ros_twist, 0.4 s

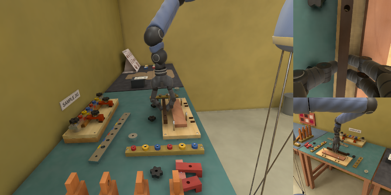R 604 -206 58, -3 1 -100, -99 -13 3, 11, tips 0 -17 176, 15 17 178, -15 17 178. Camera 511 585 426, 21 -91 -36, -98 -19 -9

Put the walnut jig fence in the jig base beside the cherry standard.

twist: {linear: {x: 0.000, y: -0.001, z: -0.024}, angular: {x: 0.00, y: 0.00, z: 0.00}}
gripper: {position: 0.000}
thumb: {thumb_x: 0.000, thumb_y: 0.000, thumb_z: 0.000}
index: {index_x: 0.000, index_y: 0.000, index_z: 0.000}
middle: {middle_x: 0.000, middle_y: 0.000, middle_z: 0.000}
